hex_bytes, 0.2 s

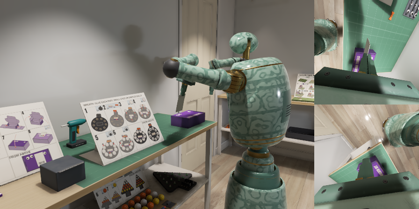R 397 245 1771, -7 100 5, 51 8 -86, 0. L 155 208 1484, -21 96 17, -75 -27 60, 0. Base. Camera 1249, 0 18 98, 100 1 0

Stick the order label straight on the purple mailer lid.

72A7858A676D636747FEE67A8418976D37F77FEFF9800800800
